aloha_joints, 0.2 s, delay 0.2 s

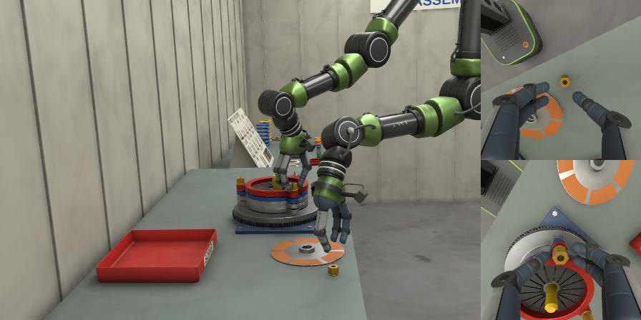R joints -36 41 35 -5 -110 -8, 525 98 129, 6 6 -100, 71 70 8, 34, tips 0 -26 145, 12 26 146, -12 26 147. L joints 26 -3 90 -22 -58 -140, 429 421 79, -4 -8 -100, 51 86 -9, 35, tips 0 27 145, 12 -25 147, -12 -25 146. Torso joints 839. Base. Camera 461 1613 519, 13 -97 -20, -99 -12 -6
[0.452, -0.060, 1.578, -0.379, -1.020, -2.439, 0.28, 0.000, 0.027, 0.145, 0.012, -0.025, 0.147, -0.012, -0.025, 0.146, -0.636, 0.711, 0.605, -0.087, -1.922, -0.141, 0.27, 0.000, -0.026, 0.145, 0.012, 0.026, 0.146, -0.012, 0.026, 0.147, 0.839, 0.000, 0.000, 0.000]

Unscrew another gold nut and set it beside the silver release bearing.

[0.452, -0.060, 1.579, -0.378, -1.020, -2.440, 0.27, 0.000, 0.027, 0.145, 0.012, -0.025, 0.147, -0.012, -0.025, 0.146, -0.544, 0.604, 0.801, 0.486, -1.794, 0.909, 0.27, 0.000, -0.026, 0.145, 0.012, 0.026, 0.146, -0.012, 0.025, 0.147, 0.839, 0.000, 0.000, 0.000]
